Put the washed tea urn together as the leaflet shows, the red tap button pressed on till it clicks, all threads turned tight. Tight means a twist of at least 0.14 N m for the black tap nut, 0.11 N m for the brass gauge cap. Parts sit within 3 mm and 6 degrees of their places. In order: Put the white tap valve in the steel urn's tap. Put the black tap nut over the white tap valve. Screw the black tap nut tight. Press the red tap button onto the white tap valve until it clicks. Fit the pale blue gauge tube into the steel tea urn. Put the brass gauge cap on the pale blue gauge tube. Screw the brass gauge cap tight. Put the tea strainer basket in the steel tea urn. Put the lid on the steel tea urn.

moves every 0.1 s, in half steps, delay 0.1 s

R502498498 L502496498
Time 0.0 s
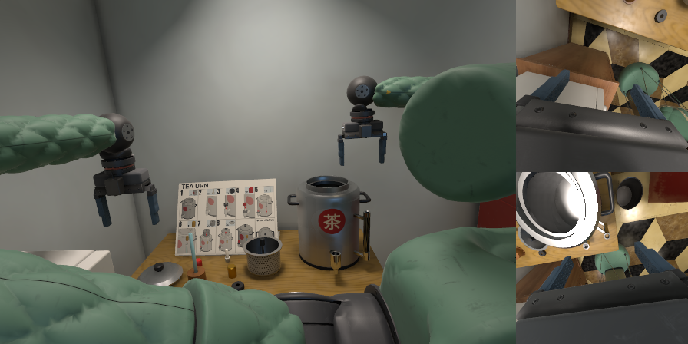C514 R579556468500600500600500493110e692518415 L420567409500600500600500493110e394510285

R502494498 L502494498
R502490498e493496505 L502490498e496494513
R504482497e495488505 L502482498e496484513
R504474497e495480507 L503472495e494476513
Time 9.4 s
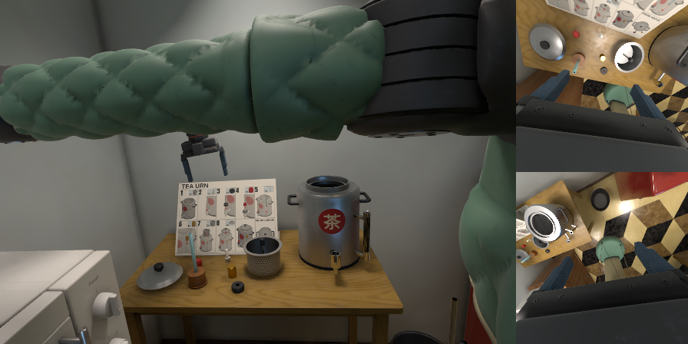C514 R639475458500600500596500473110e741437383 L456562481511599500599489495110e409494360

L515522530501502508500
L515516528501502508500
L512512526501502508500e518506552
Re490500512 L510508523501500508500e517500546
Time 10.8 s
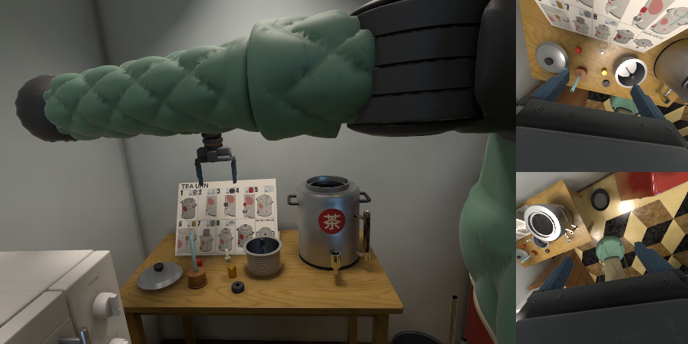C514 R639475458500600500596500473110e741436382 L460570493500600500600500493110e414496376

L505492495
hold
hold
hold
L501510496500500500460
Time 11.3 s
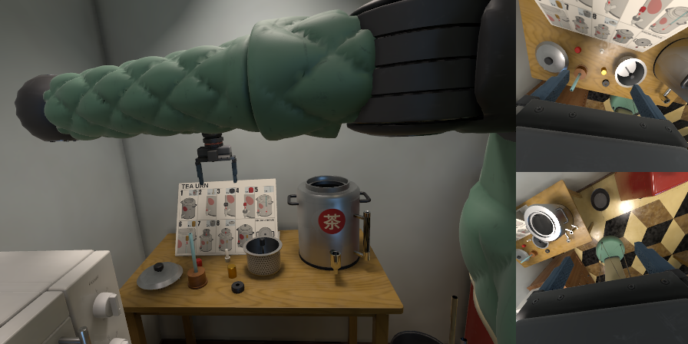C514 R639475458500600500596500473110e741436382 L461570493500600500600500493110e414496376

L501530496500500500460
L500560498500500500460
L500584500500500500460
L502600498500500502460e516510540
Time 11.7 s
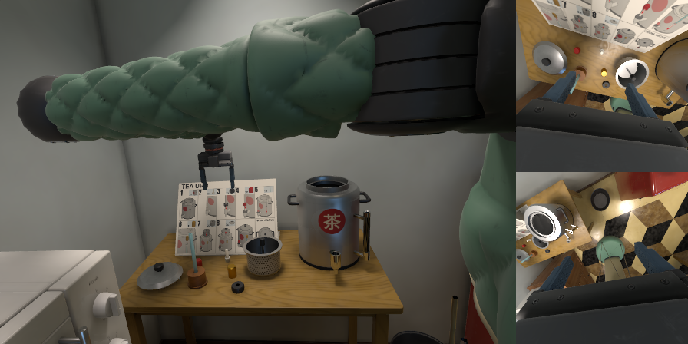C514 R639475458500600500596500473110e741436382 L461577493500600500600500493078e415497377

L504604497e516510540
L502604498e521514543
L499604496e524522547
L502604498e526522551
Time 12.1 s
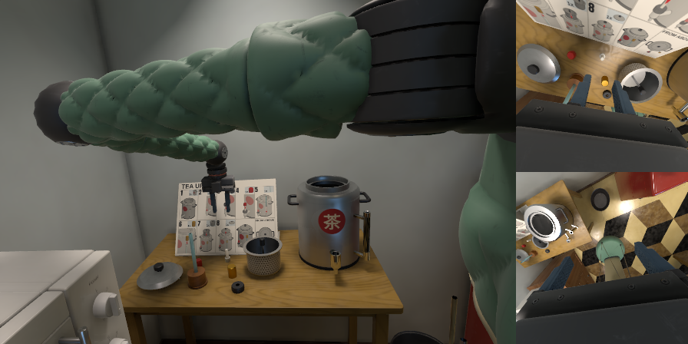C514 R639475458500600499596500473110e741437382 L461600493500600499600500493038e417499382

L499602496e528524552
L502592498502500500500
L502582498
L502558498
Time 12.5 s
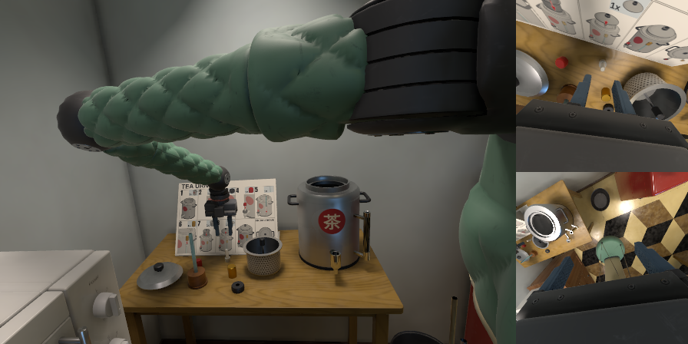C514 R639475458500600500596500473110e741437382 L461622493500600500600500493038e421503390

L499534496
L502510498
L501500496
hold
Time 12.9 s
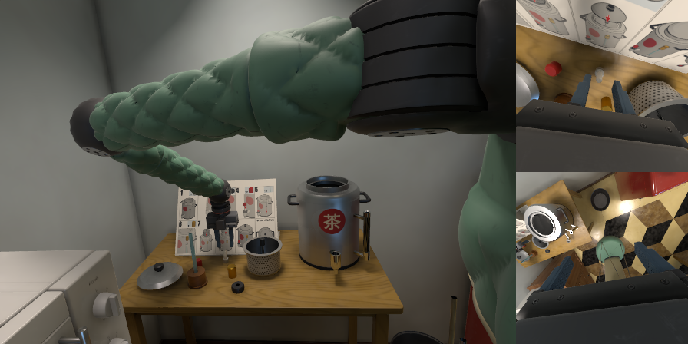C514 R639475458500600500596500473110e741437382 L461632493500600500600500493038e423506393

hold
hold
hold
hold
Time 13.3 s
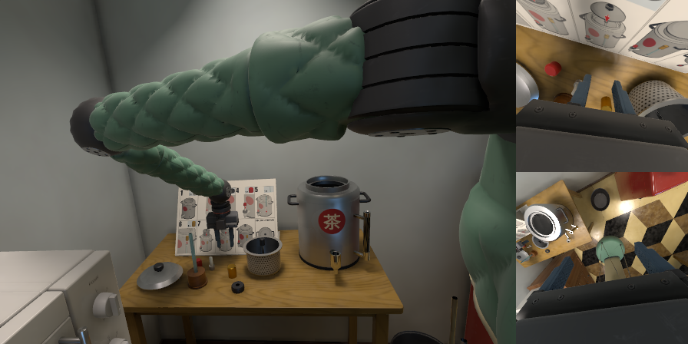C514 R639475458500600500596500473110e741437382 L461632493500600500600500493038e423506393

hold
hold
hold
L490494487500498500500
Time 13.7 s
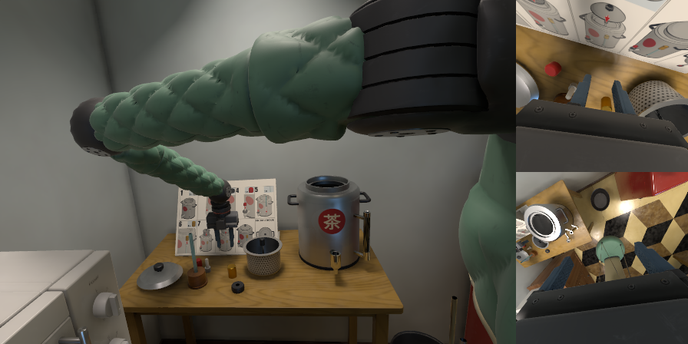C514 R639475458500600500596500473110e741437382 L461632493500600500600500493038e423506393

L476494477500496500500
L455494458500492500500
L441494444500488500500
L436498443500488500500
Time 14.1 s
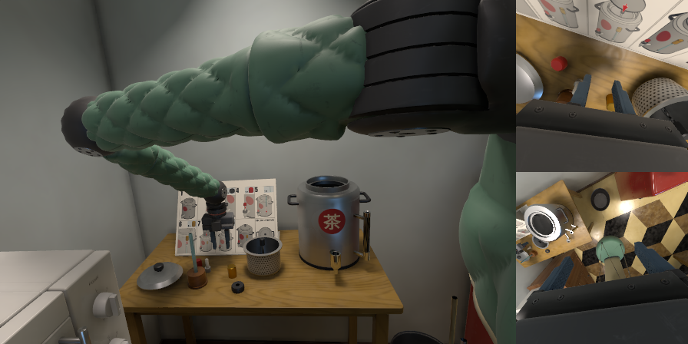C514 R639475458500600500596500473110e740437382 L456631489500600500600500496038e420505388

L448508453500490500500
L469524470500494500500
L490536487
L499536496
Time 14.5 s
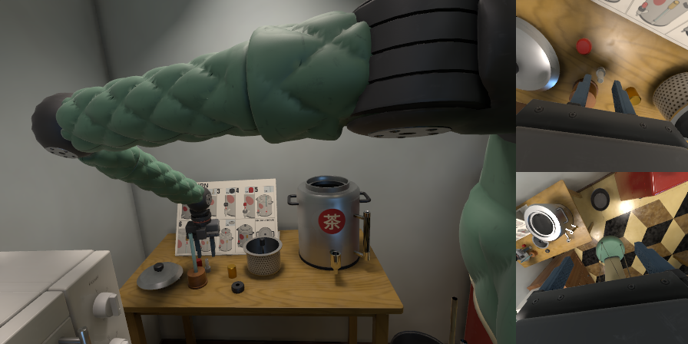C514 R639475458500600500596500473110e741437382 L445634479500600500600500503038e416504380

L500524498
L502510498
L501500496
hold
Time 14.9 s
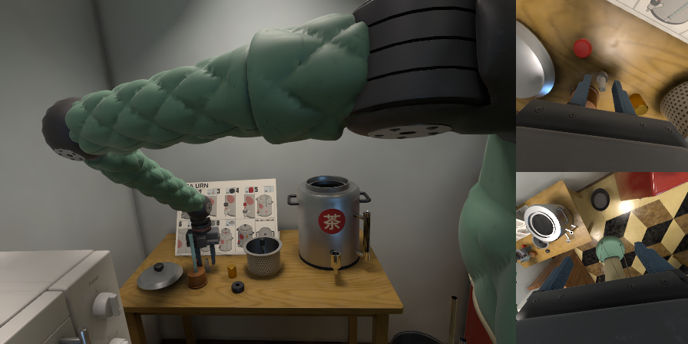C514 R639475459500600499596500473110e741437382 L444640479500600500600500503038e418506382

hold
hold
hold
hold
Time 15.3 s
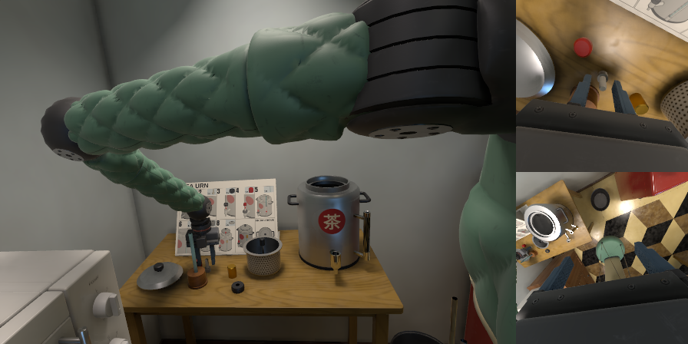C514 R639475458500600500596500473110e741437382 L444640479500600500600500503038e418506382

L502496500
L502496500
hold
hold
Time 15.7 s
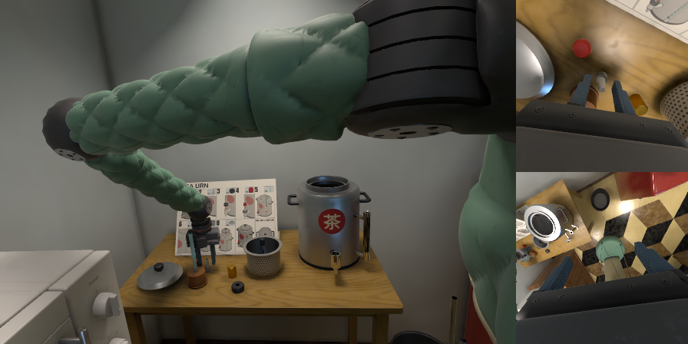C514 R639475458500600500596500473110e741437382 L444641479500600500600500503038e418506383

hold
L502496498500500500462
hold
hold
hold
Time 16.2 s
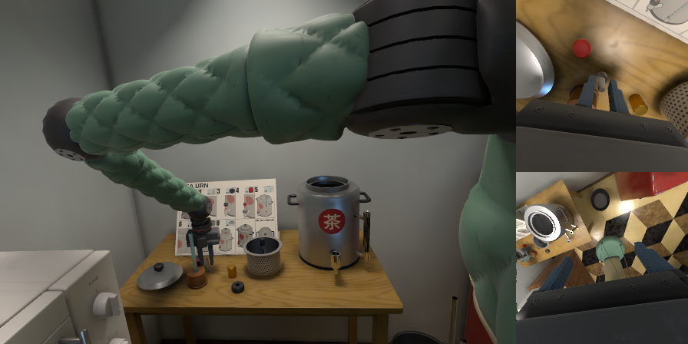C514 R639475458500600500596500473110e741437382 L444641479500600500600500503013e418506383

hold
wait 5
L499494496
hold
hold
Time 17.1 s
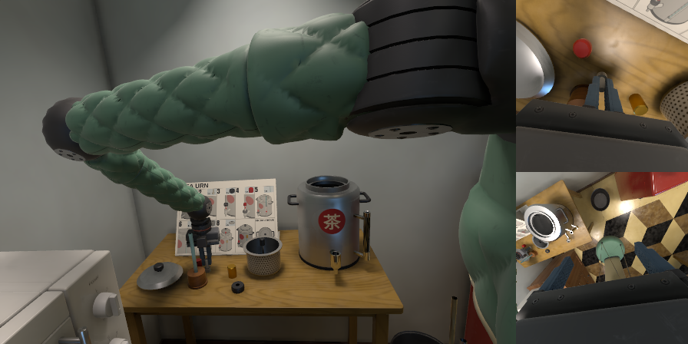C514 R639475458500600500596500473110e741437382 L444640479500600500600500503010e418506383

hold
L504482497
L507462495
L523438490
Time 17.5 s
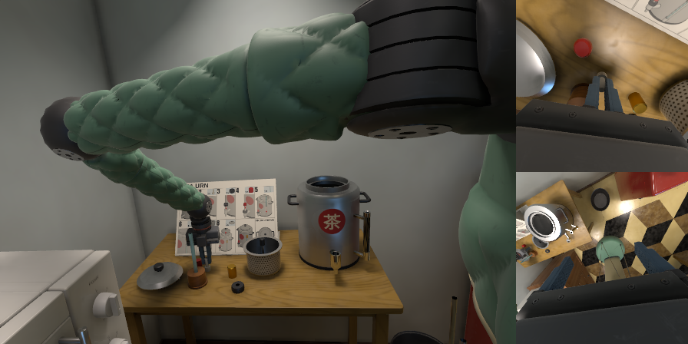C514 R639475458500600500596500473110e741437382 L444638479500600500600500503010e417506382

L542422485
L566420482
L579428476
L591434476
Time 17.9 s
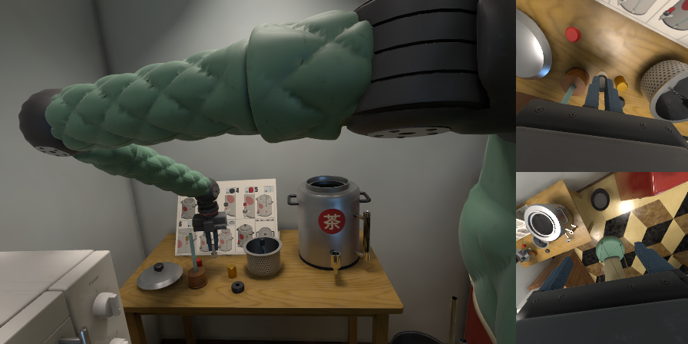C514 R639475458500600500596500473110e741437382 L455623476500600500600500503010e414502376

L593442473
L597448473
L599452470
L603454470e511500533
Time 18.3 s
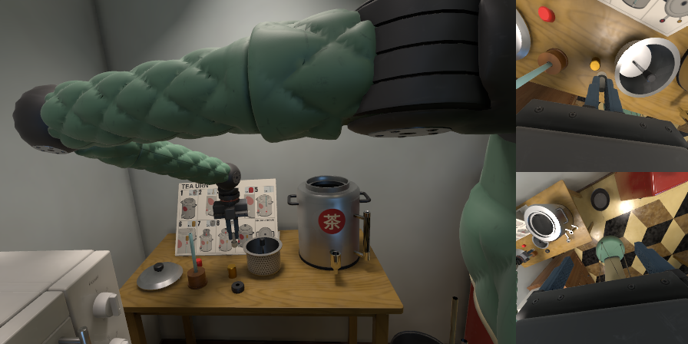C514 R639475458500600499596500473110e740437383 L475612471500600500600500503010e414501374

L601460470e514498538
L603462472
L603468470
L607470469
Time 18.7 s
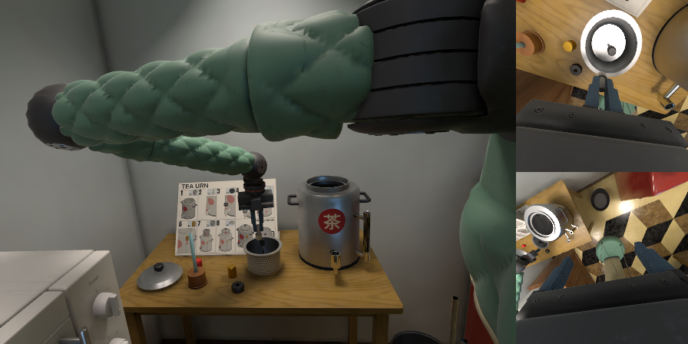C514 R639475458500600500596500473110e740437383 L496604465500600500600500503010e416500379

L605474470
L605478470e535502567
L607482469e540502573
L607486471
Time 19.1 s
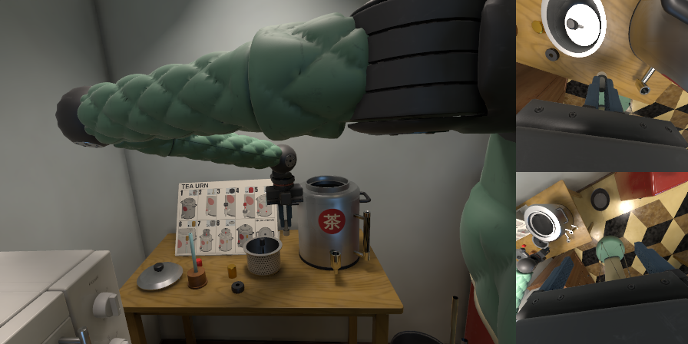C514 R639475458500600500596500473110e740436383 L519600459500600500600500503010e421501389

L609496469
L607506469
L601518470
L585536473
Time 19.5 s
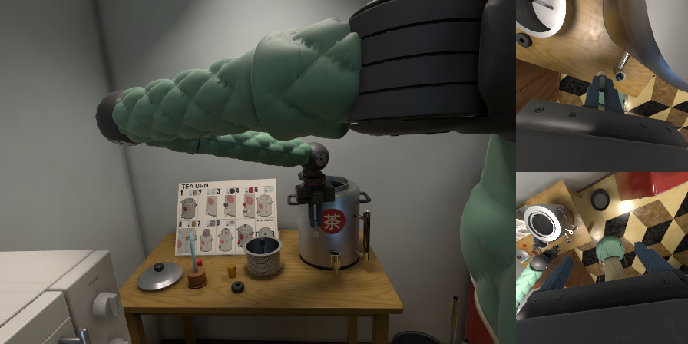C514 R639475458500600500596500473110e740437383 L541600454500600500600500503010e430503404

L562548480e554524560
L535542489
L515528494
L501514496
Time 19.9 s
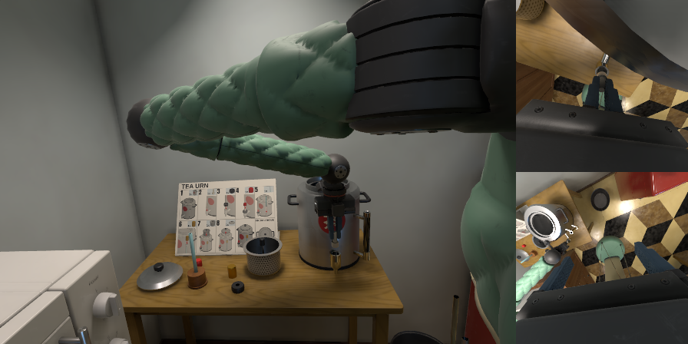C514 R639475458500600500596500473110e740436383 L552609451500600500600500503010e440508415

hold
hold
hold
L504498497
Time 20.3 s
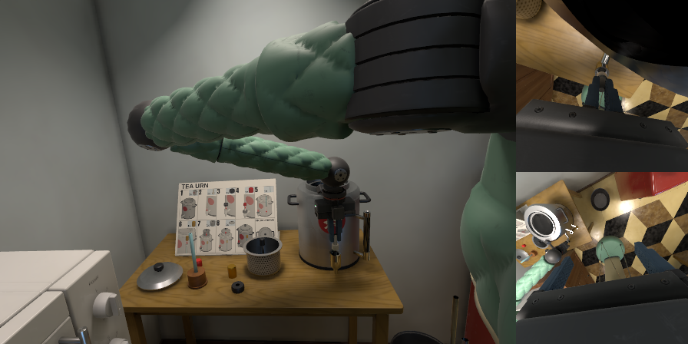C514 R639475458500600500596500473110e740436383 L552611450500600500600500503010e440509416

L502502498
L502506498
L501506496
L501506496
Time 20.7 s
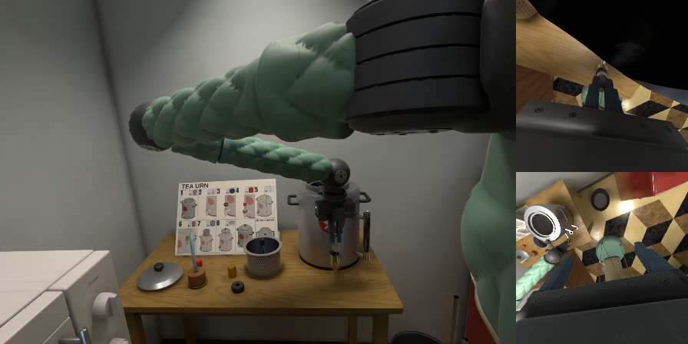C514 R639475458500600500596500473110e740436383 L553612451500600500600500503010e440509416

L501506496
L502508498
L502508498
L500508498
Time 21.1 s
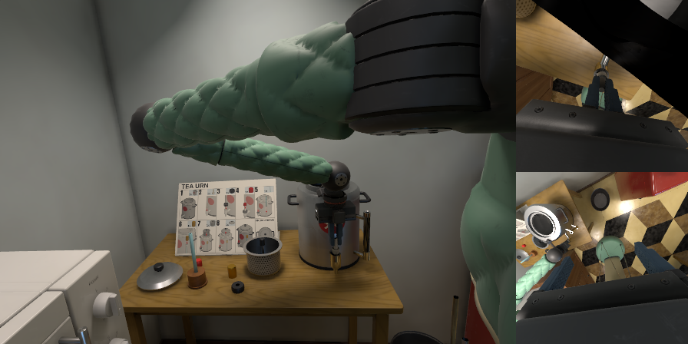C514 R639475458500600500596500473110e740436383 L553614450500600500600500503010e441510416

L500508498
L502508498
L502508498
L502506498
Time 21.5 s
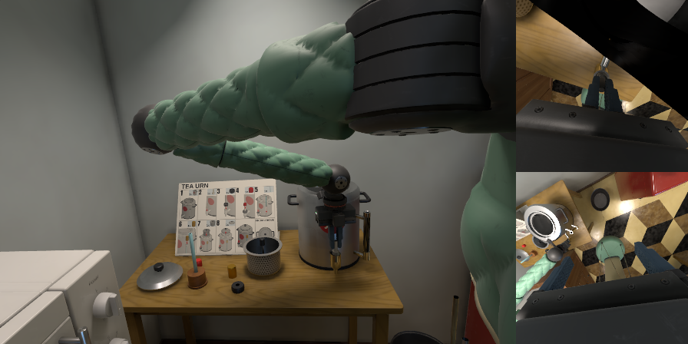C514 R639475458500600500596500473110e740436383 L553616450500600500600500503010e441511417

L502506498
L502508498
L500508498
L502506498
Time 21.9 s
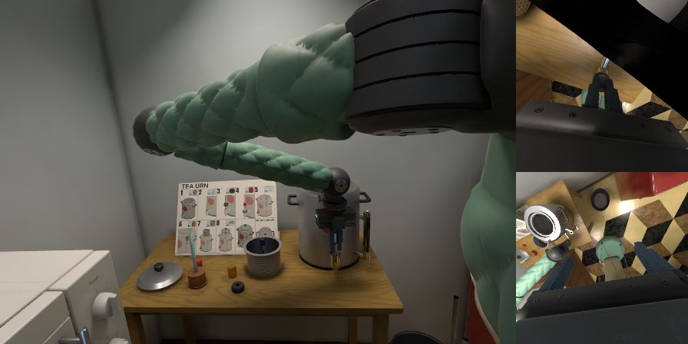C514 R639475458500600500596500473110e740436383 L553619450500600500600500503010e442512417

hold
hold
L502500498500500500525
hold
hold
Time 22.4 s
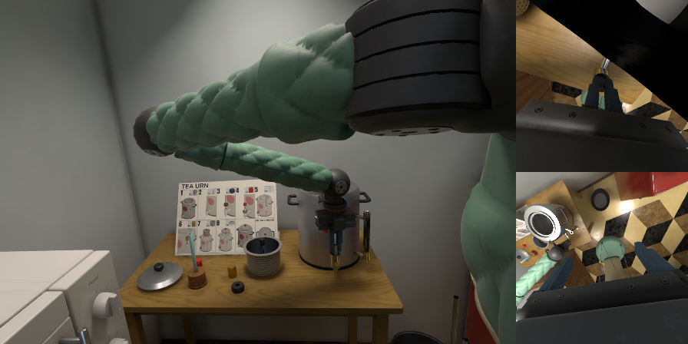C514 R639475458500600500596500473110e740436383 L552619450500600500600500503010e442513417

hold
hold
hold
hold
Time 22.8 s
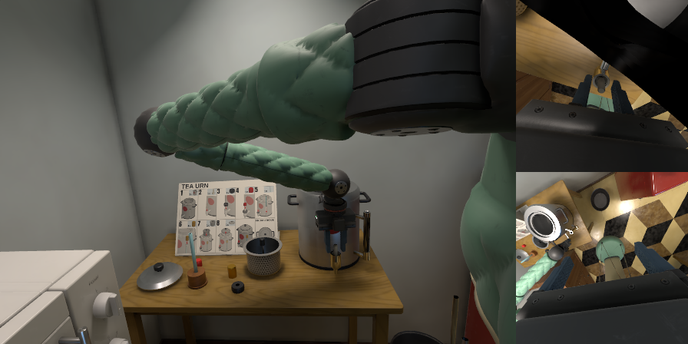C514 R639475458500600500596500473110e740436383 L553620450500600500600500503035e442513417

hold
L501482496502500500529
L500466498
L496450499e493480497
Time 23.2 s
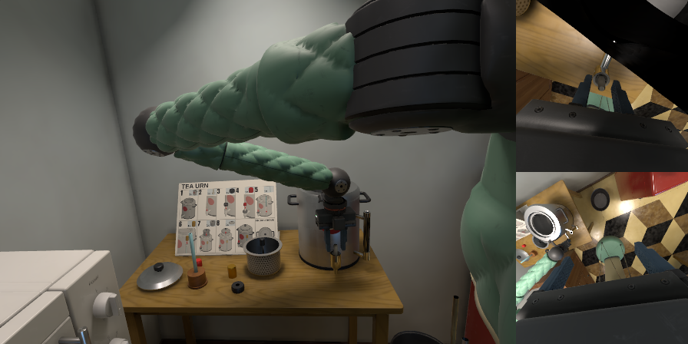C514 R639475458500600500596500473110e740436383 L553618450500600500600500503035e442513417

L488446498e489476492
L461452496e473478472
L433468496498502500500e458482452
L409488498e450486437
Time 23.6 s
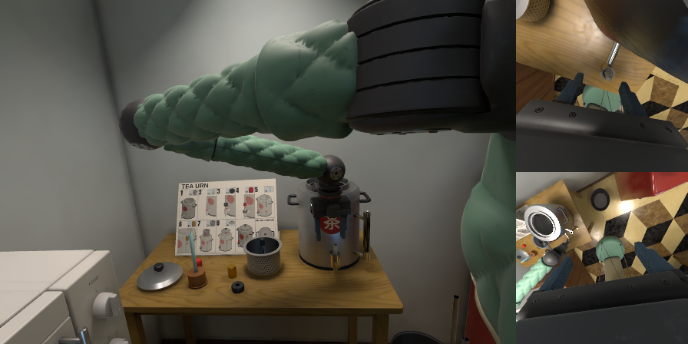C514 R639475458500600500596500473110e740436383 L547608450500600500600500503064e437508412

L397502500500504500500e449486431
L394514498
L396520498500504502500
L396526498500504502500
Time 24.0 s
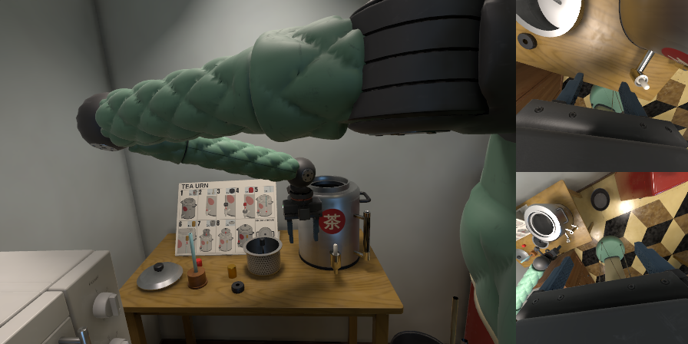C514 R639475458500600500596500473110e740436383 L525610450500600500600500501064e425504396

L399528500500504500500
L401532499500504500500
L401536499
L403542499502504502500
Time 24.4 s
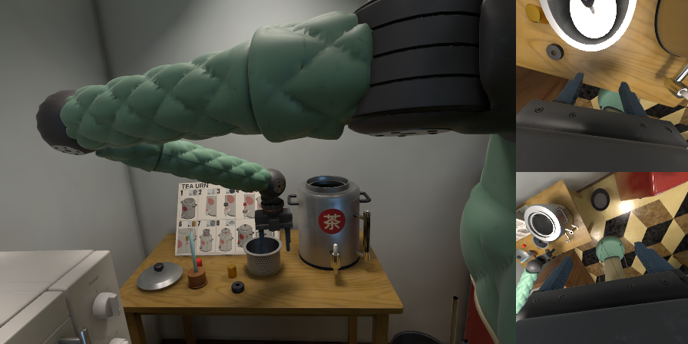C514 R639475458500600500596500473110e740437383 L503617450500600500600500497064e417503381

L407546498
L411552498500504500500
L417554499500504500500
L431558499
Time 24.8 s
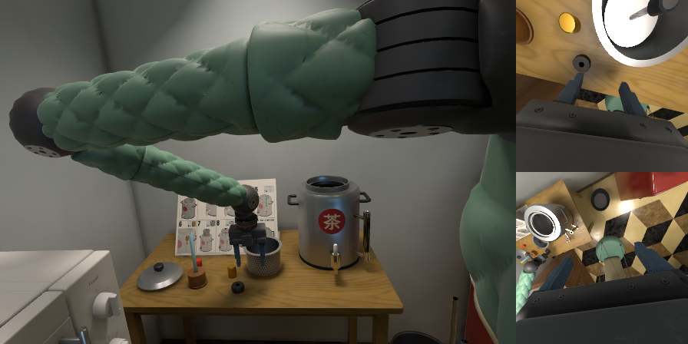C514 R639475458500600500596500473110e740437383 L483628450500600500600500495064e413502372

L447556498500502502500
L469544497
L488526498
L498512498
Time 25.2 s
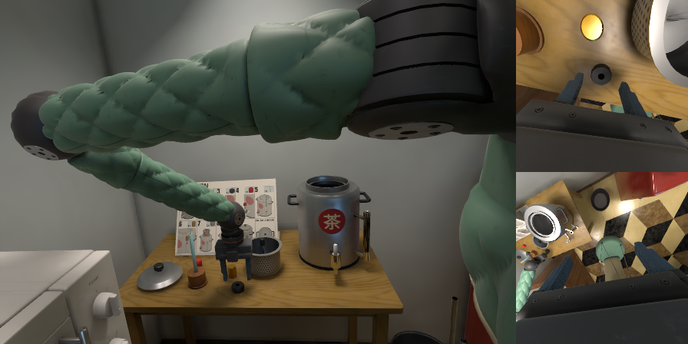C514 R639475458500600500596500473110e740437383 L474639450500600500600500493064e413503373

hold
hold
hold
L502512498
L502526498
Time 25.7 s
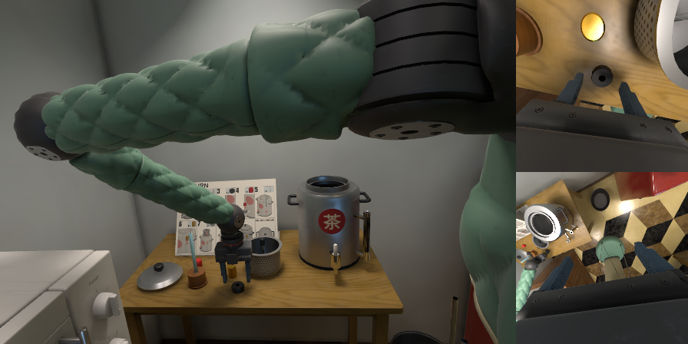C514 R639475458500600500596500473110e740437382 L473640450500600500600500493064e414504373

L502532500e516514538
L502526500e515510534
L502512500
hold
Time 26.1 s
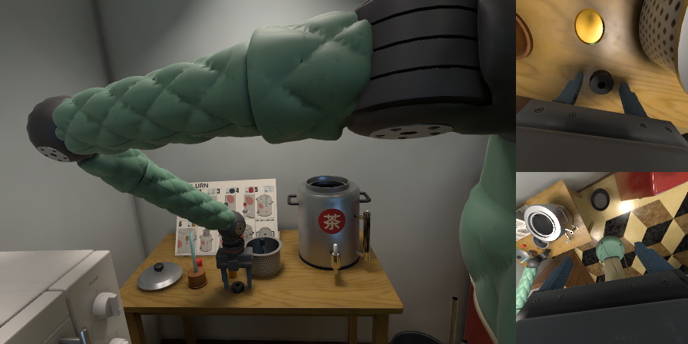C514 R639475458500600500596500473110e740437383 L473647451500600500600500493064e416505378

hold
hold
L500496498500500500460
L500498500500500500460
